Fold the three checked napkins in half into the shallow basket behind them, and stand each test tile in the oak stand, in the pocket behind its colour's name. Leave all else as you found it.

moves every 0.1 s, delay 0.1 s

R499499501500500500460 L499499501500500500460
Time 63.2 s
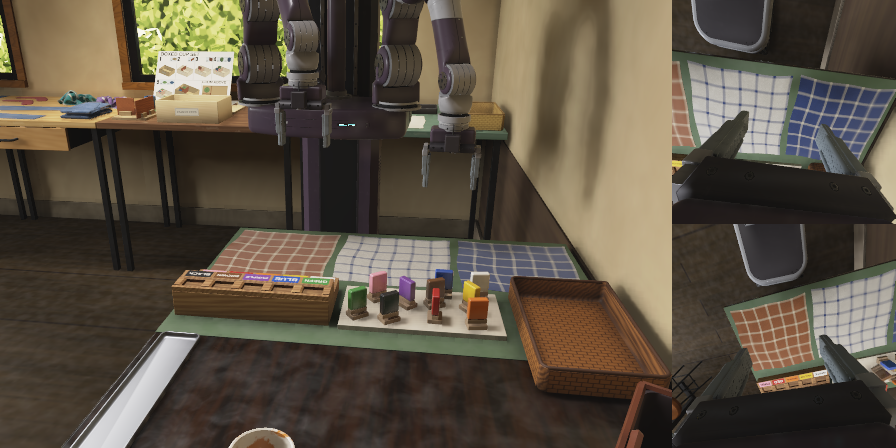C521 R483574562500600501598500480094e464468608 L566595548500600500598500480094e553480587

R498500501500501500460 L497499500500501500460
R495501500500502500471 L494499500500502500460
R490502499500504500500 L488500499500504500500
R485503498500507500500 L481501498499507500500
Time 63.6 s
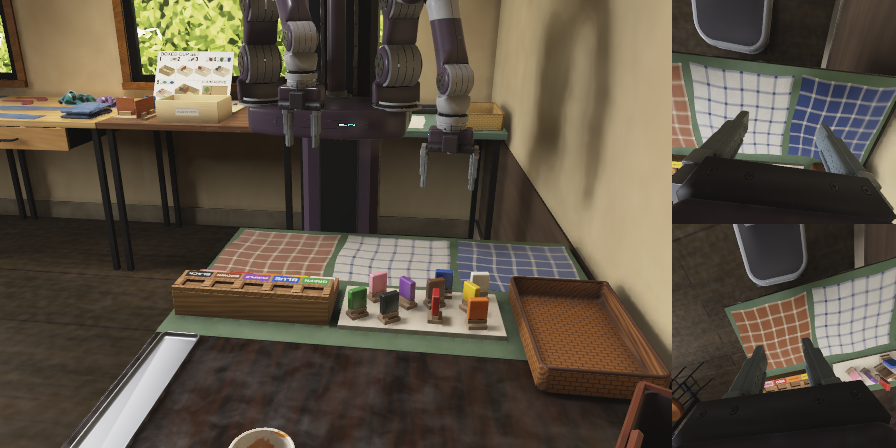C521 R482575562500600501597501478050e464468607 L564596548500600500597500478091e553480586

R480505496500510500500 L475503497499510500474
R476507495499512500500 L470503497500512500500
R473510494499514500500 L465504496500514500500
R471511494500515500500 L462506495500516500500
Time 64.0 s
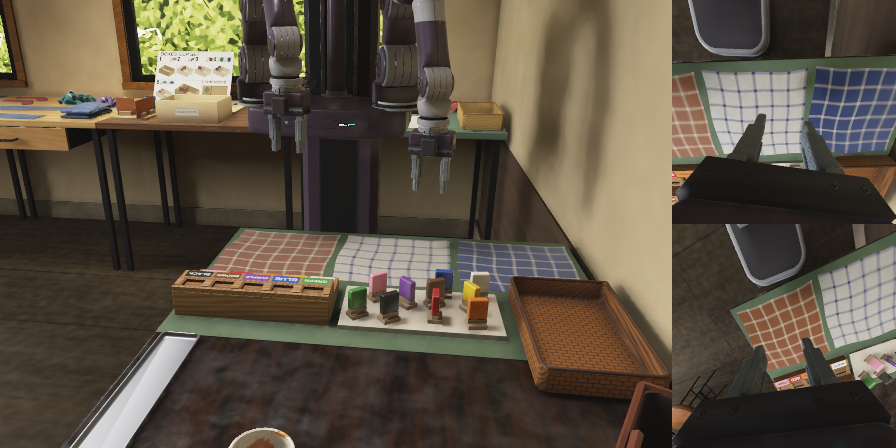C521 R474577560500600501594500465050e461469605 L555597547500600500594499465050e548481585

R471512494500516500500 L461507495500516501500
R472514494499517501500 L460508496500517501500
R474515494499518501500 L462509497500518501500
R476516494499518501500 L464509497500518501500
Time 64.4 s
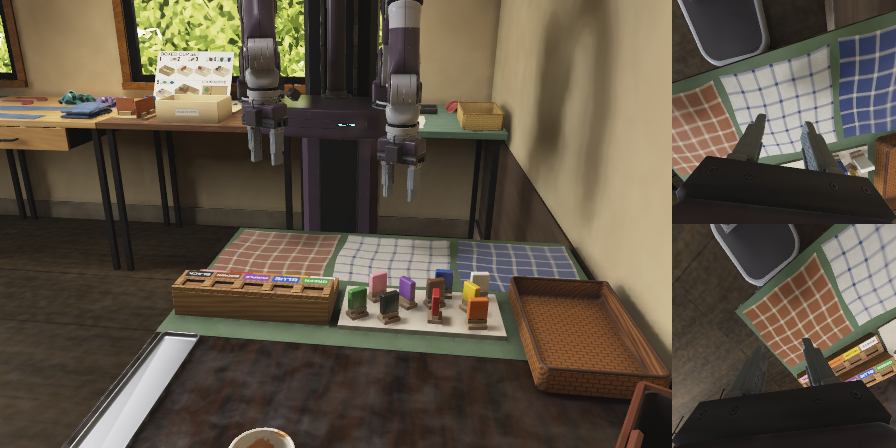C521 R461584557500600501581500441050e456471600 L536601544501600500581499441050e539483581

R477518495500518501500 L464510497500518501500
R479518495500517500500 L466510497500517501500
R481519495499517500500 L468511497500517501500
R483520495499518501500 L469512498500518501500
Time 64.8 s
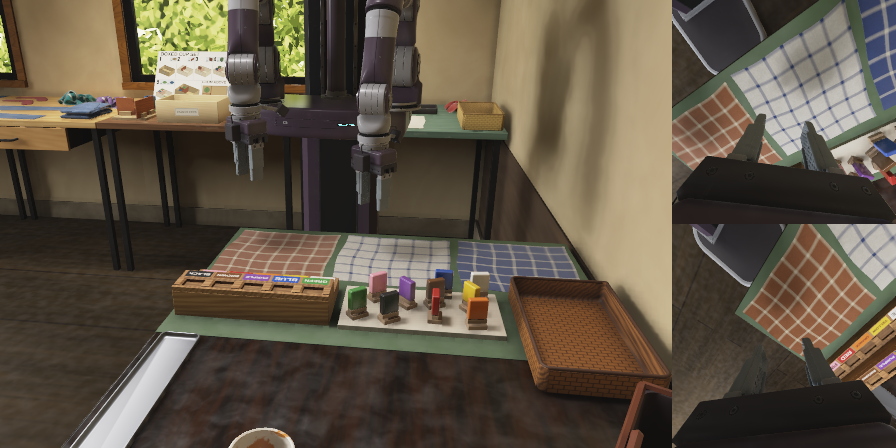C521 R451592554501600501562500422050e451476594 L521605542501600500562499422050e530487578

R485521496499518501500 L471512499500518501500
R487522496499517500500 L473512499500518501500
R490523496499517500500 L475513499500518501500
R491524497500518500500 L476515500500518501500
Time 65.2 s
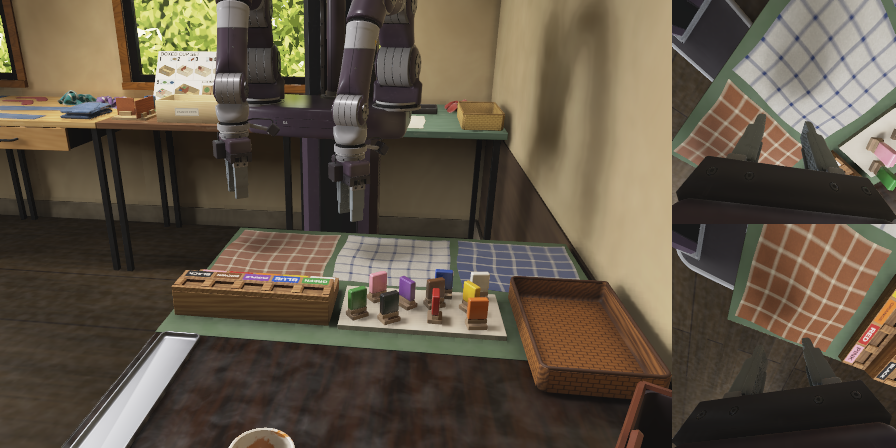C521 R445602552501600500539500408050e447483588 L508611541501600500539500408050e522493575

R493524497500517500500 L478515500500517501500
R495524497499517501500 L480515501500517501500
R498524498499516501500 L482515501499517500500
R500524499499516500500 L484515501499516500500
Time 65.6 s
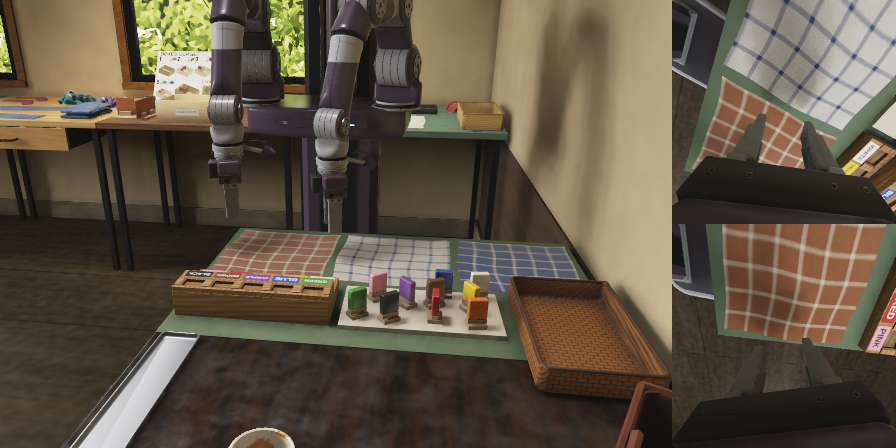C521 R442613550500600500514500401050e445491582 L499618541500600500514500401050e516499573

R500523499499515500500 L487514501500514501500
R501521499500513500500 L489513502500513501500
R502517499500510500500 L491511502500511501500
R503514500499508500500 L493509502500509500500
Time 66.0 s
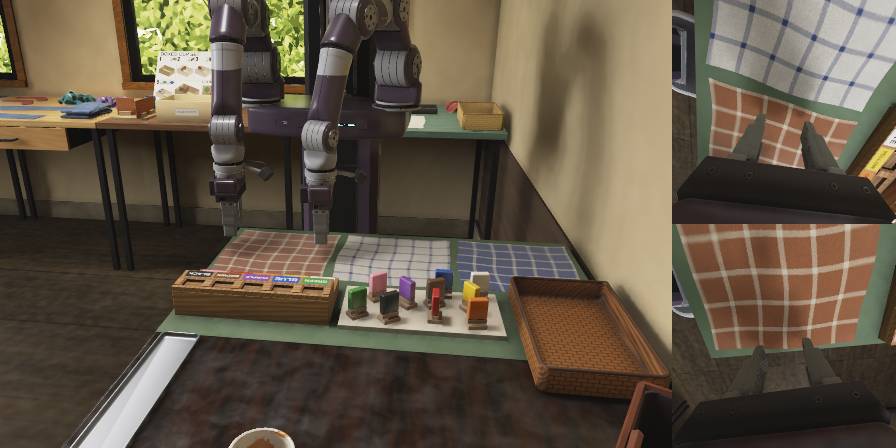C521 R442623550500600501493501400050e444500577 L493624541500600500493500400050e511505571

R502511501499507500500 L496506502500506500500
R501507501 L498503502500504500500
R501503501500502500500 L499501501
hold
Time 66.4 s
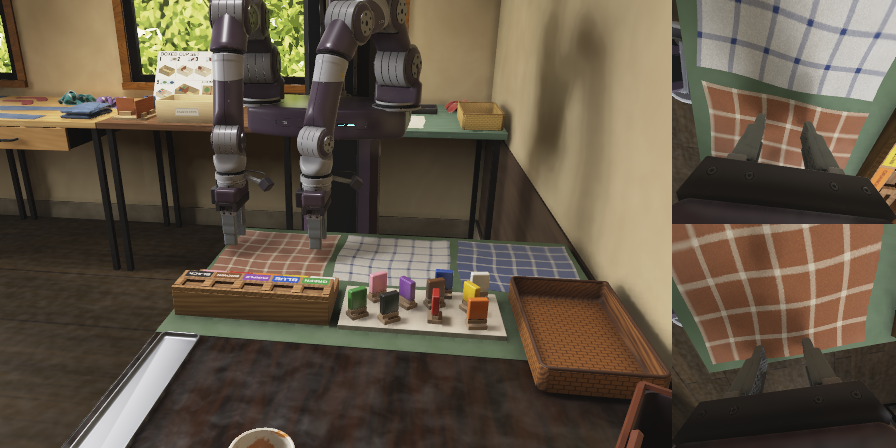C521 R443627549500600500484500401050e445504575 L491627541501600500484500401050e509508571

hold
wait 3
R501498501
L501498501
hold
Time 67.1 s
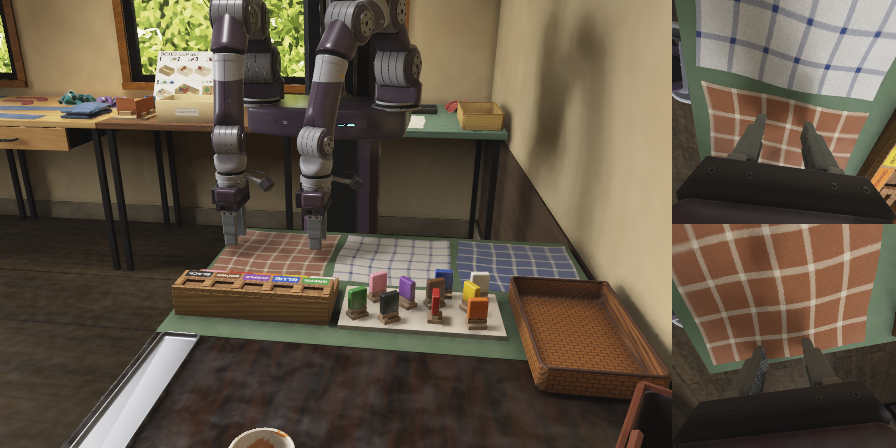C521 R443627549500600500484500401050e445504575 L491627541500600500484500401050e509508571

hold
L500500501
R500501501 L500501500
R500503501 L501503499499501501500
R501505501 L502505499
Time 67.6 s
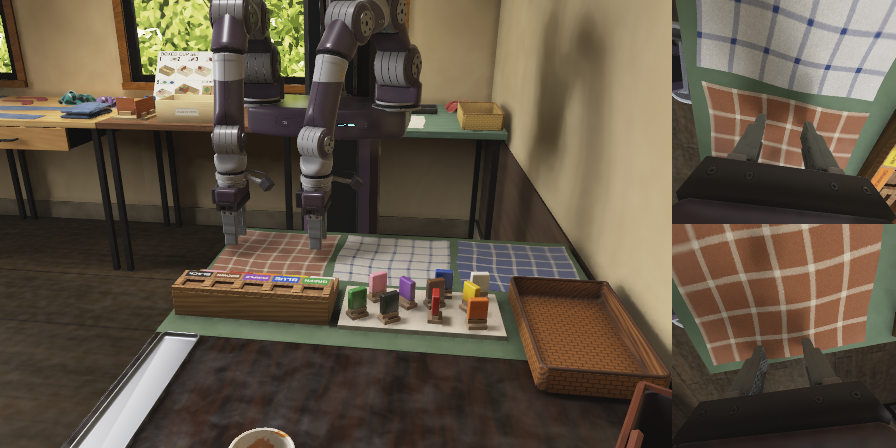C521 R443627550500600500484500401050e445504575 L491627541500600500484500401050e509508571

R501507501499501500500 L502507499
R501508501 L501508499500501500500
R500508501 L501509499
R500507501 L501508500
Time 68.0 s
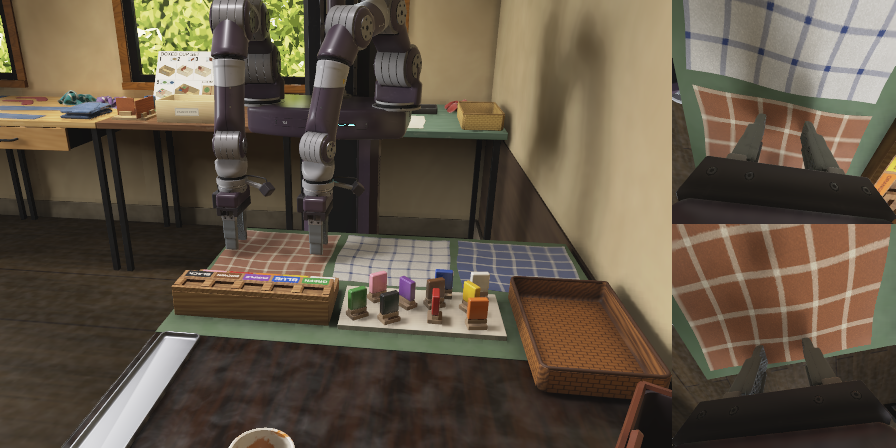C521 R443630550500600500483500401050e445507574 L492630541500600500483500402050e509511569

R501506501500501501500 L501507500
R501504501 L500505501
R500502501500500500500 L500503501
hold
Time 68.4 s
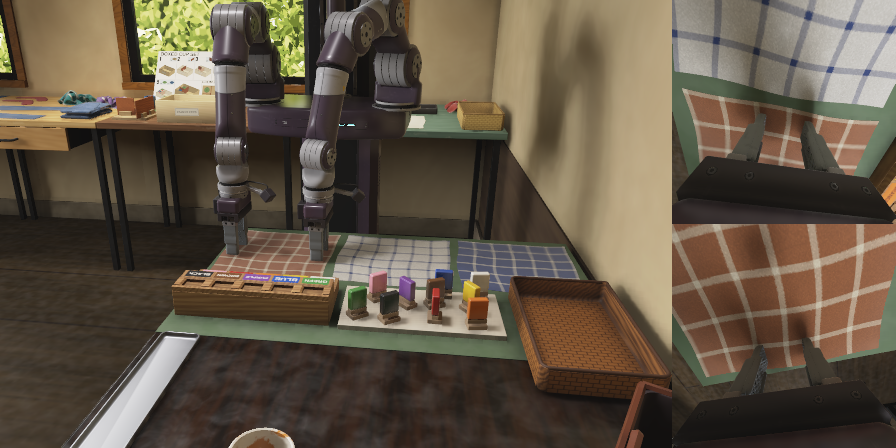C521 R443633550499600500482500402050e445510573 L492634540500600500482500402050e508514568

hold
R500501500 L500502501
R500502500 L500503501
L500504501
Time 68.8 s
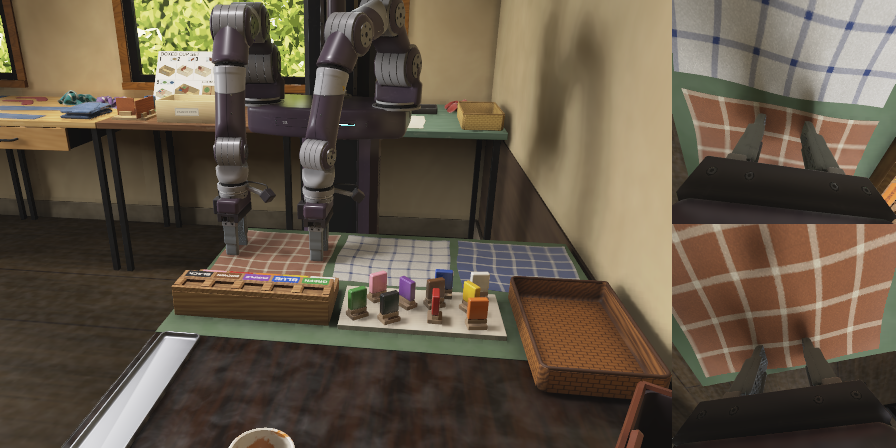C521 R443633550500600500482500402050e445510573 L492634540500600499482499402050e508514568

R500503500 L500505501
hold
hold
R500503500499500500493 L500505501500500500493
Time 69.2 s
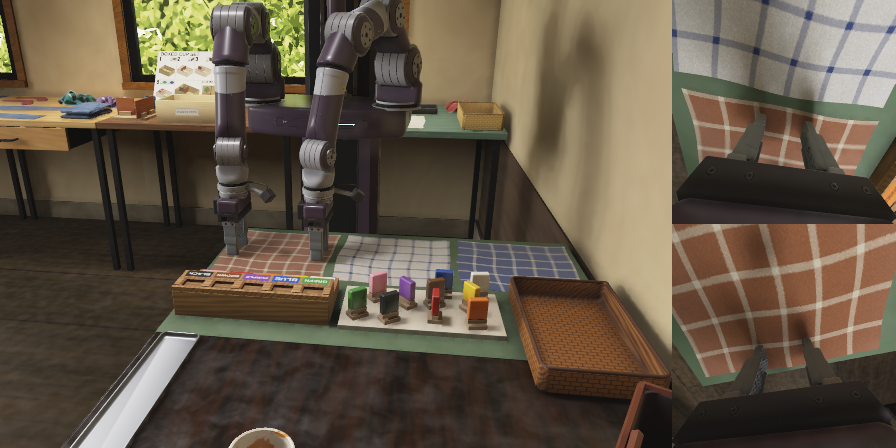C521 R443633550500600500482500402050e445510573 L492634540500600499483499402050e508514568

hold
hold
hold
R500503499499500500495 L500505501500500501494
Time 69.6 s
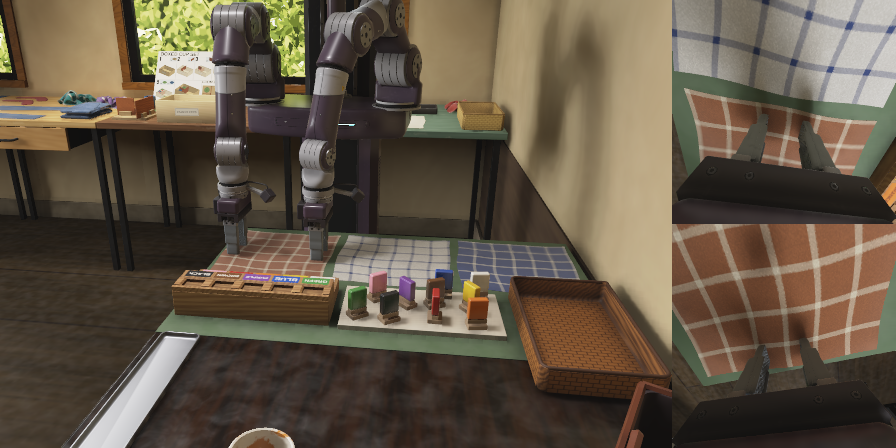C521 R444633550500600500482500402044e445510573 L492634540500600499483499402044e508514568

hold
hold
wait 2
R500500500500500500500 L500500500500500500500
hold
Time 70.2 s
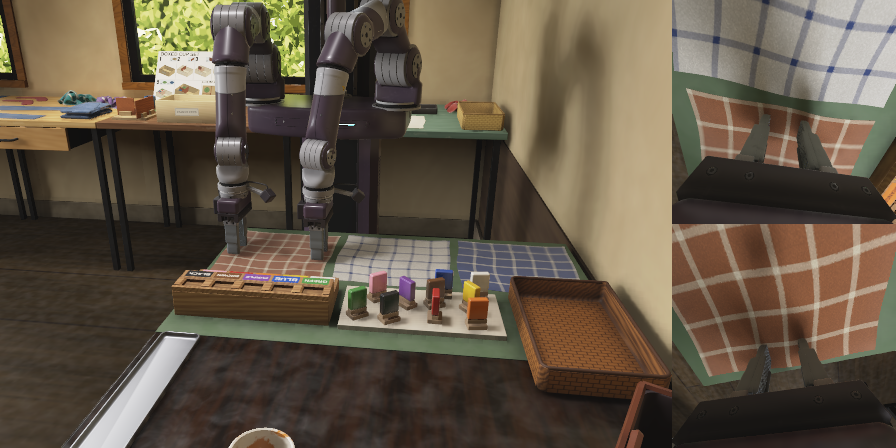C521 R444633550500600501482500402039e445510573 L492634540500600500483500402039e508514568

hold
L500500500500500500503
hold
R500500500500500500493 L500500500500500500490
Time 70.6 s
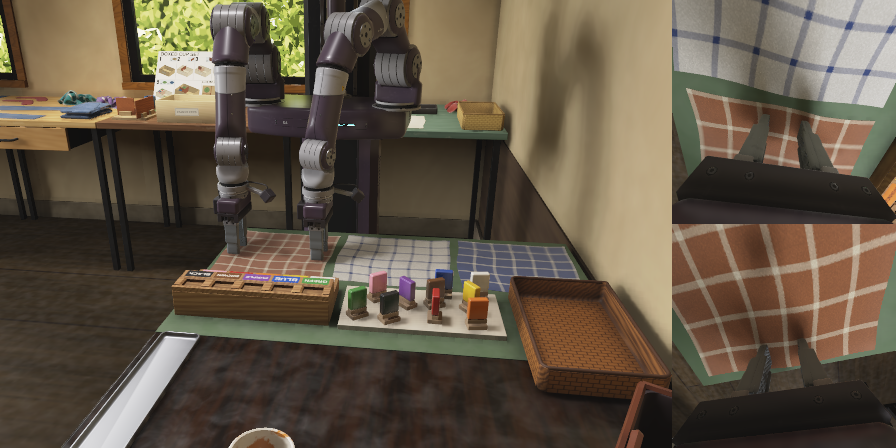C521 R443633550500600501482501402039e445510573 L492634540500600500483500402041e508514568

R500501500 L500501500500500501490
R500502501500500500496 L500502501500500501497
hold
hold
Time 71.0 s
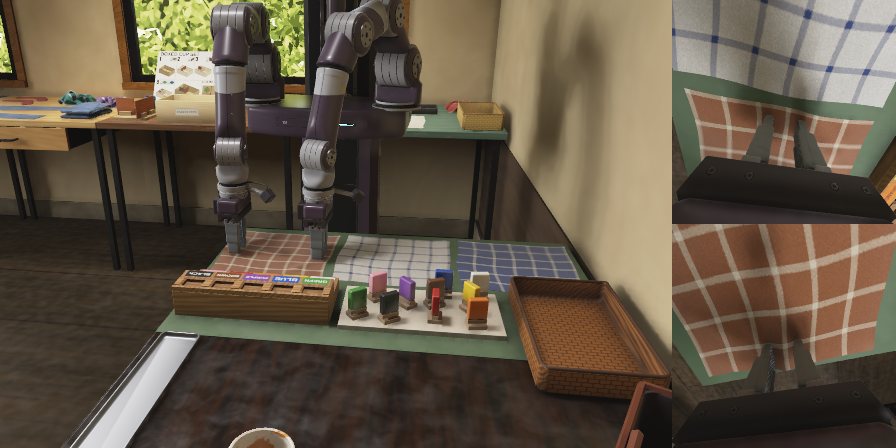C521 R443633550499600501482500402029e445510573 L492634540499600500483499402028e508514568

hold
R500502501500500500494 L501502501500500500494
hold
R500502501500500500494 L500502501500500500494
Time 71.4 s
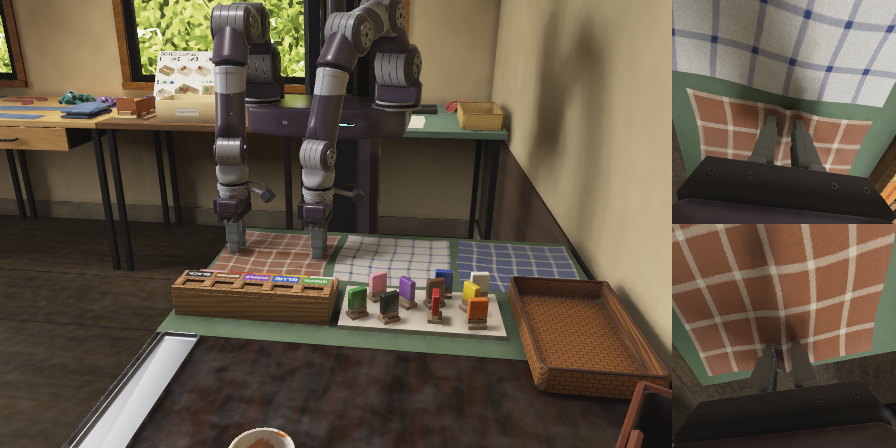C521 R443633550499600501482500402023e445510573 L492634540500600499483499402023e508514568

hold
R500502501500500500495 L501502501500500500495
hold
R500502501500500500495 L501502502500500500495
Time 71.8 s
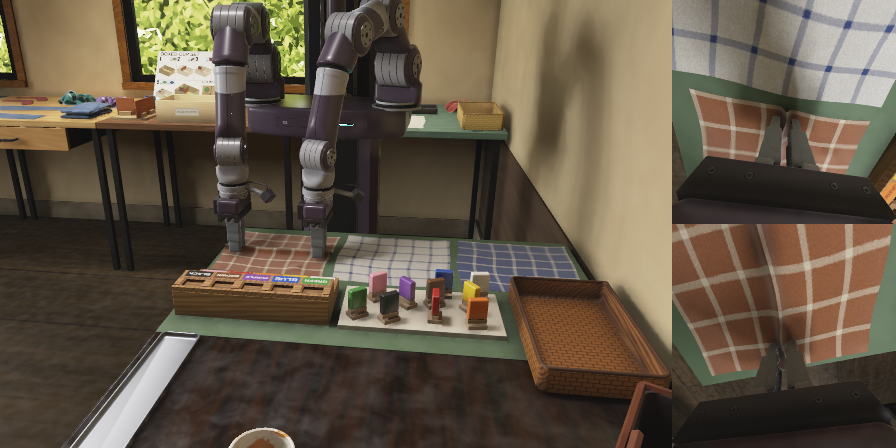C521 R443633550499600501482500402013e445510573 L492634540499600499483499402013e508514568

hold
hold
R501502501500500500495 L501502502501500499495
hold
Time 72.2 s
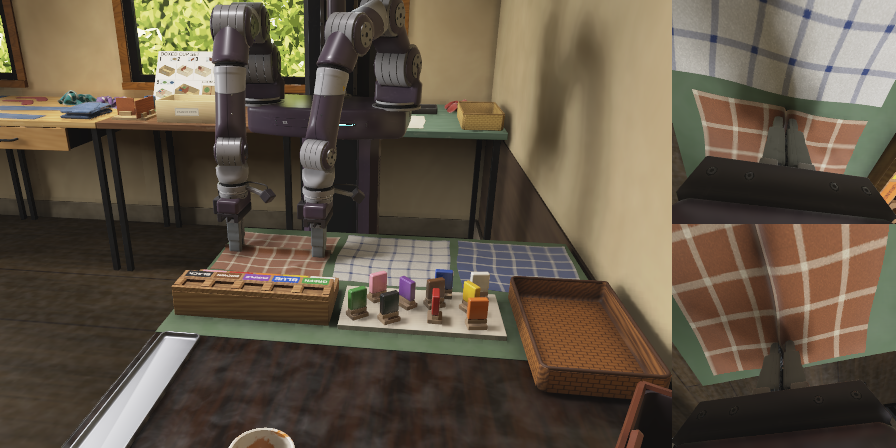C521 R443633550499600501482500402008e445510573 L492634540499600499483499401007e508514568

hold
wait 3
R500499501 L501500502
R500496501 L501496502
R501490501 L501490502
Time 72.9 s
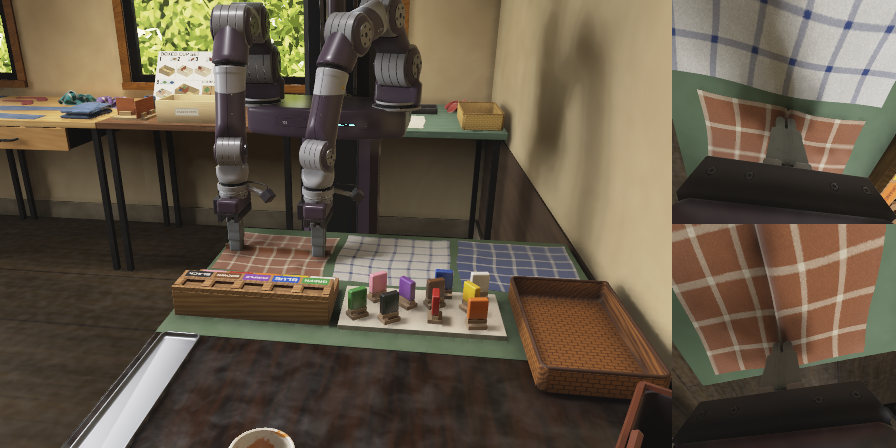C521 R443633550499600501482501402002e445510573 L492634540500600500483500401002e508514568

R501483501 L501483501
R501478501 L501479501
R502475500 L502475501
R502472499 L502472500
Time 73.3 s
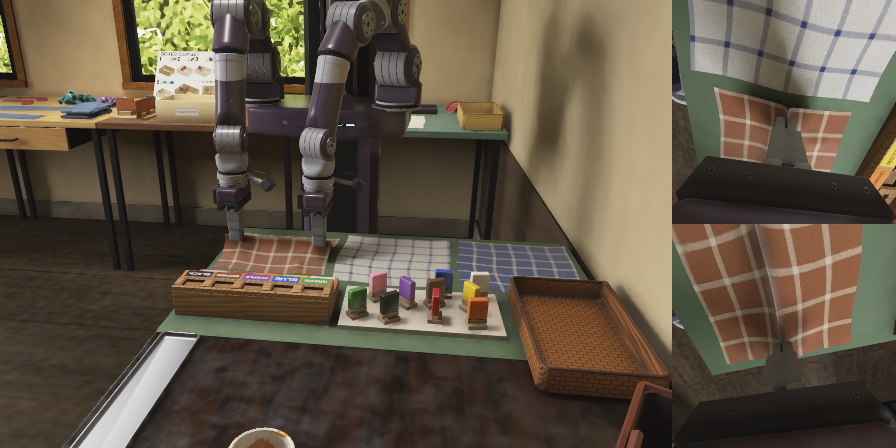C521 R444626550499600500482500402002e446504575 L492626540500600500483500401002e509509570

R503471500 L503471500500500500500
R504470500 L504469499
R504469499 L505469499
R504470497500499500500 L505470499
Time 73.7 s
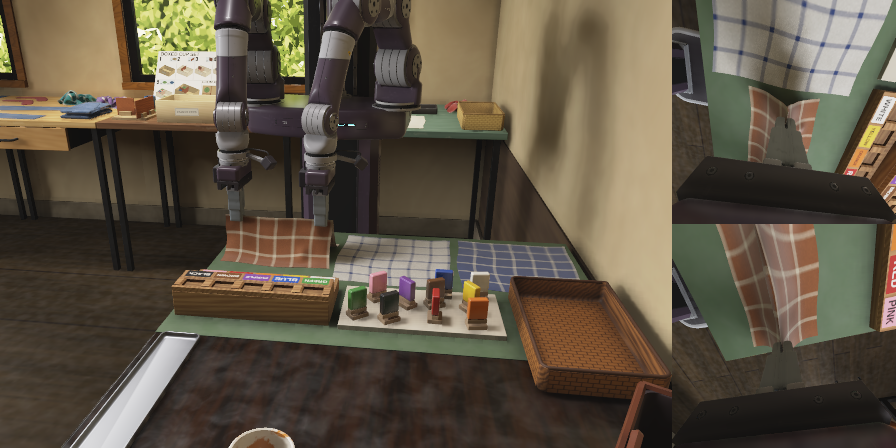C521 R445613549499600500482500402002e447494580 L494613539499600499483499402002e512499574

R505471496500498500500 L506471500501498500500
R505472494501495500500 L507473503500494500500
R505473490501491500500 L507474505500491499500
R506475487500488500500 L508475508501488499500
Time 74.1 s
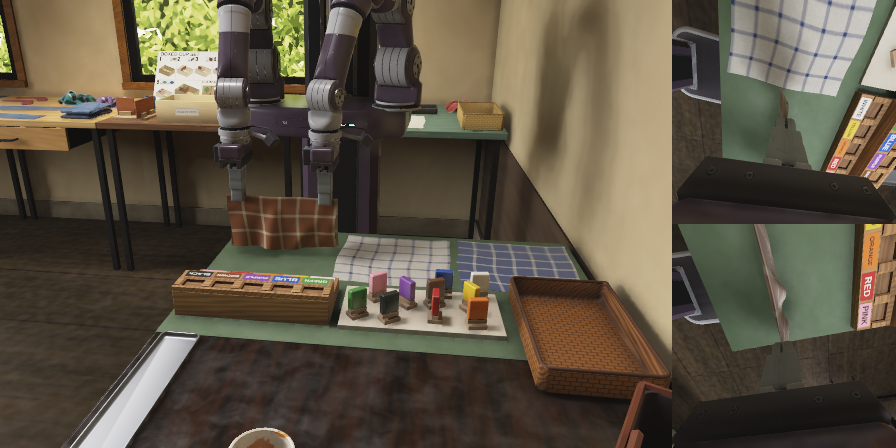C521 R447601547499600500488500401002e448486585 L496601540499600499489499401002e517489578

R506476485500486500500 L508476509501486500500
R507478484500484500500 L508479511500484500500
R508480484500484500500 L507480511500483499500
R509482483500484500500 L507482511501484499500
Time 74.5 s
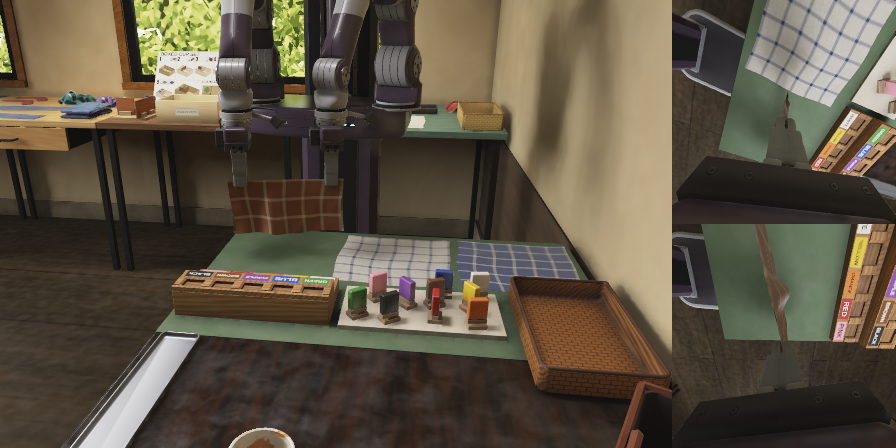C521 R449592541500600500507500400002e450482587 L499592543499600499507499400002e521482584

R510485483500484500500 L506485510501485500500
R511487484500486500500 L506488508500486500500
R510490486499488501500 L506490507500488499500
R509492489499490501500 L505492505501490499500
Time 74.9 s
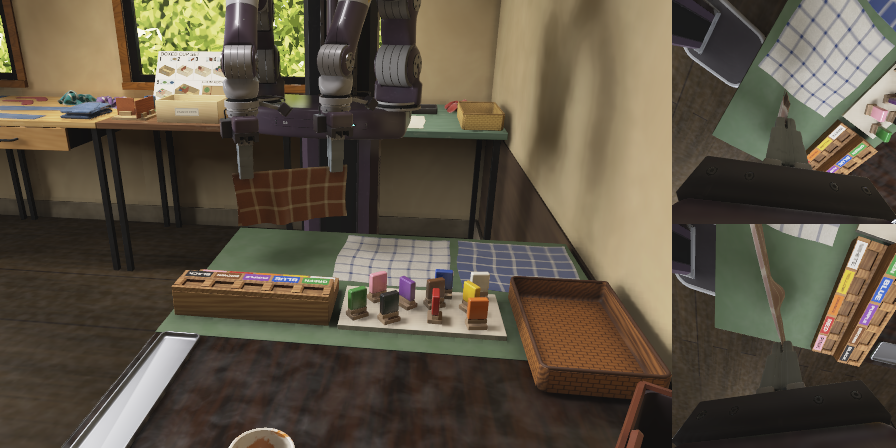C521 R454585533500600501529501404002e452482586 L501586547499600499530499405002e524477590

R508495492500493500500 L505495504501493500500
R506497494500496500500 L504497501500496500500
R504498496499498500500 L504498500500498499500
R502499498 L503498500500499499500
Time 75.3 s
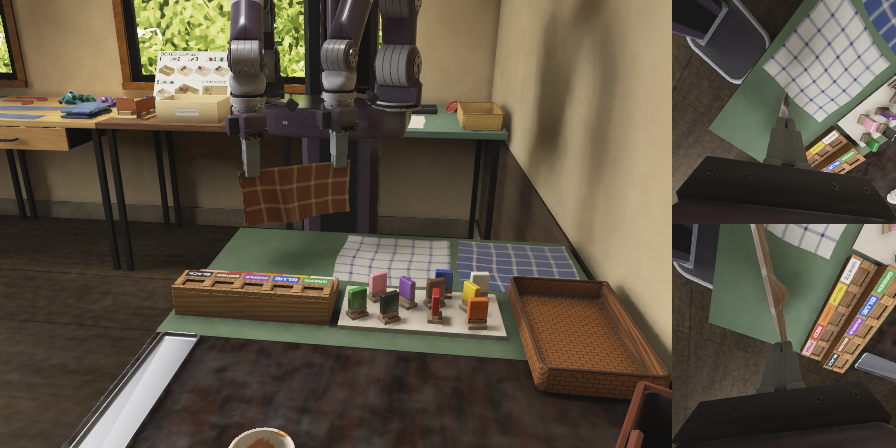C521 R458583529499600501540501408002e454483584 L503583548499600500540500408002e525475592

R501499499 L502499501
hold
L501500501
hold
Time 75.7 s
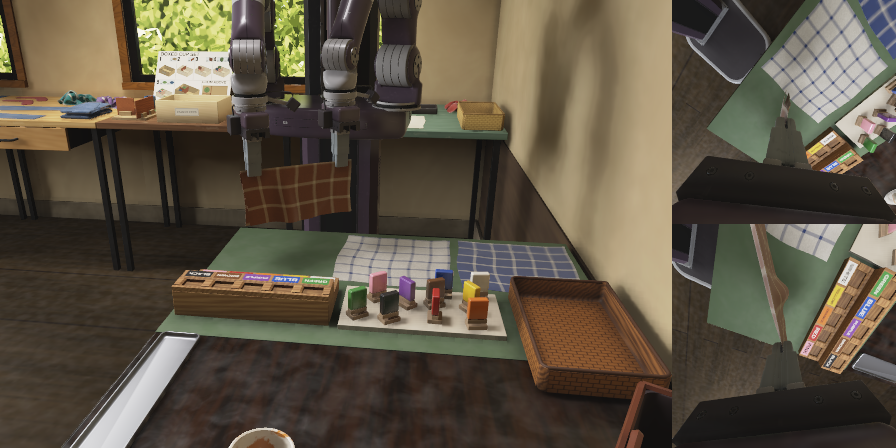C521 R459582529499600500541500409002e454484584 L504583548500600500541500409002e526475592

hold
hold
hold
hold
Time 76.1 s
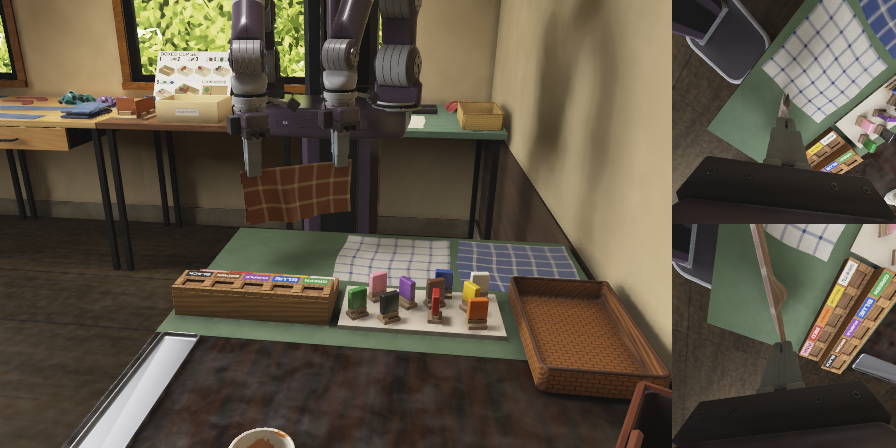C521 R459582528499600500541500409002e454484584 L504583548500600500541500409002e526475592

hold
hold
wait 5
B501504500
B505514500
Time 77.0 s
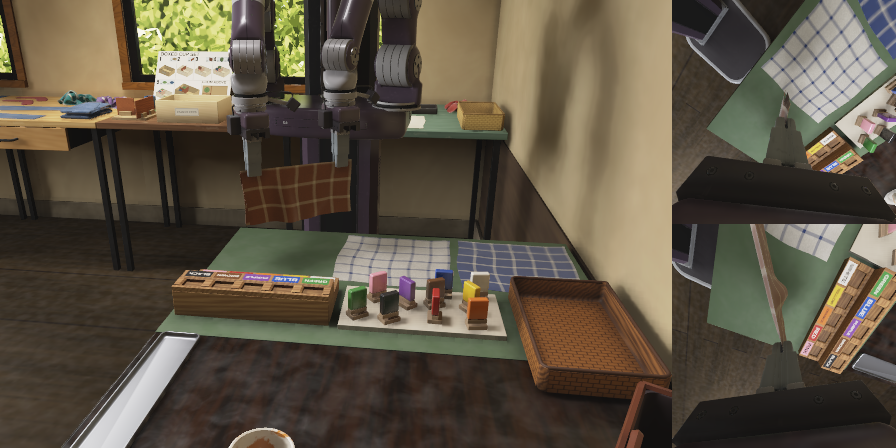C521 R459582528500600500541500409002e454484584 L504583548500600500541500409002e526475592

B510528500
B514541500
B517550500
R502500499500500501500 B518553499
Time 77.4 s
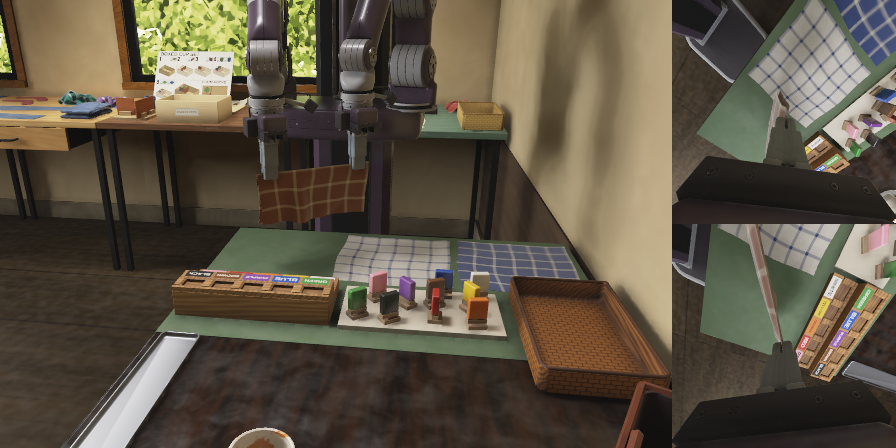C521 R471582521500600500541500409002e464484578 L516583540500600500541499409002e536475586

B517551499
B515544500
B512534500
B507520500
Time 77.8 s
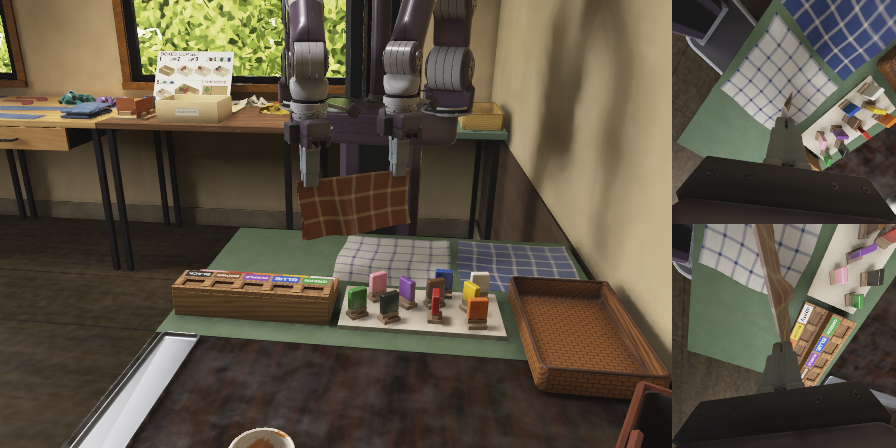C521 R489583511499600501541501409002e484484567 L534583530500600500541500409002e555475574

B504507503
B510504511
B522508523
B534513535
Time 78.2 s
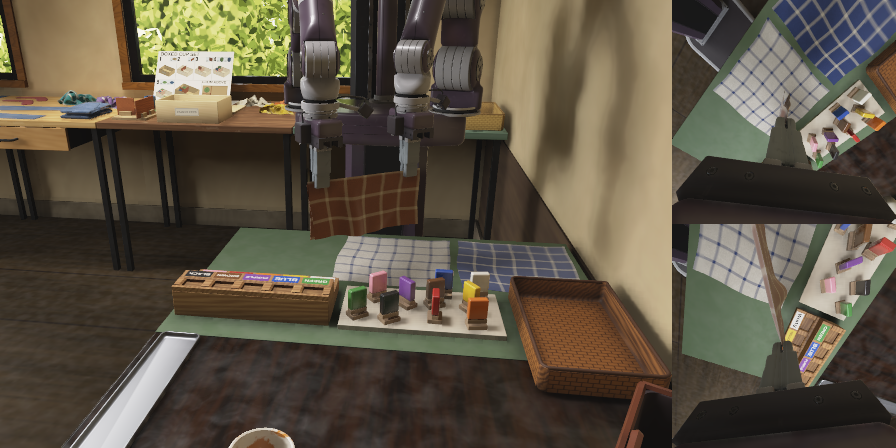C521 R494582507500600500542500409002e489484562 L539582527500600499543499409002e561475570

B544518546
B551521554
B556523559
B557524561
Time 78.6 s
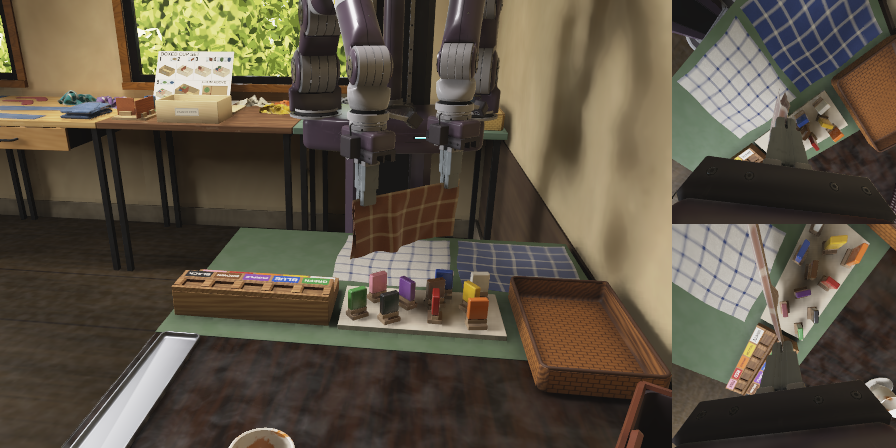C521 R515583483499600500554501416002e503484538 L557583509500600500554500416002e572475555

B557524560
B553523557
B548520551
B538516540
